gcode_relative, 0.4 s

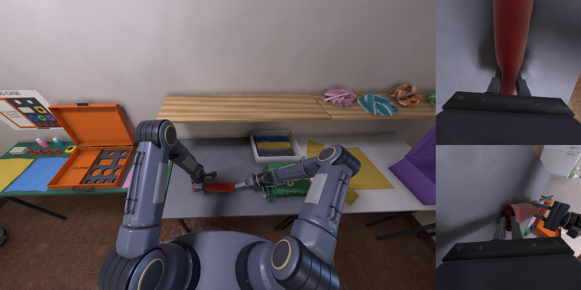R 446 -117 39, 3 82 -58, -35 55 76, 11. L 449 90 24, 7 -10 -99, -100 1 -7, 31. Base. Head 0 48. Camera 53 -1 843, 67 0 -74, 0 -100 0

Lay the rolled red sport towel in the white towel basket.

T1 G91 G1 X0.6 Y-24.5 Z10.4 A0.1 B0.2 C0.0 S38.6
T2 G91 G1 X0.0 Y0.0 Z0.0 A0.0 B0.0 C0.0 S29.8
